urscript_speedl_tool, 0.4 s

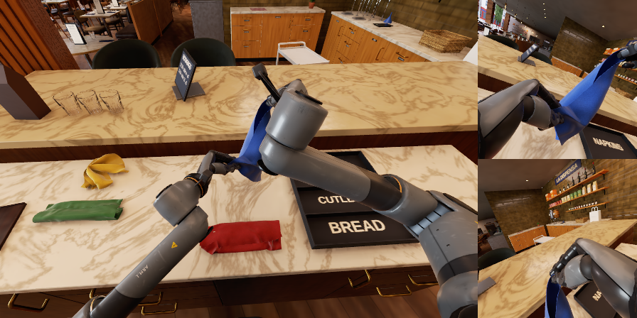R 86 250 455, -39 59 70, 78 -19 59, 0, tips 14 41 124, 24 48 124, 6 50 126, -13 48 121. L -11 426 390, 82 45 37, 36 10 -93, 0, tips 16 -41 124, 24 -52 125, 6 -50 126, -13 -48 121. Base. Head -3 46. Camera 643, 0 72 70, 100 0 0

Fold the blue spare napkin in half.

speedl(in_tool([-0.020, 0.002, 0.004, -0.04, -0.09, 0.37]), a=5) # right
rq_move(255) # right
set_thumb([0.000, 0.000, 0.000]) # right
set_index([0.000, 0.000, 0.000]) # right
set_middle([0.000, 0.000, 0.000]) # right
set_ring([0.000, 0.000, 0.000]) # right
speedl(in_tool([0.000, -0.011, -0.029, -0.05, -0.26, 0.05]), a=5) # left
rq_move(255) # left
set_thumb([0.000, 0.000, 0.000]) # left
set_index([0.000, 0.000, 0.000]) # left
set_middle([0.000, 0.000, 0.000]) # left
set_ring([0.000, 0.000, 0.000]) # left
set_base([0.000, 0.000, 0.000])
set_head([0.00, 0.00])
